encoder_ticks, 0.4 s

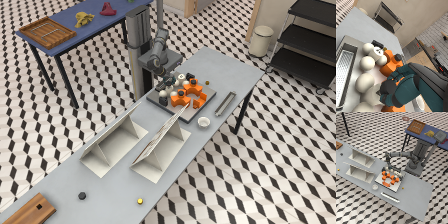R joints 37 36 -27 68 50 95 -114, 400 -303 158, 0 0 -100, 64 77 0, 32, tips 13 16 104, 20 60 105, 5 61 106. Torso joints 471. Base. Camera 1198 -1328 1334, -41 52 -75, 78 62 1
2473,2454,1738,2820,2614,3133,746,32,13,16,104,20,60,105,5,61,106,471,0,0,2048

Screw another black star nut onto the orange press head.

2477,2463,1745,2829,2615,3125,717,17,13,31,101,19,53,103,6,52,103,471,0,0,2048
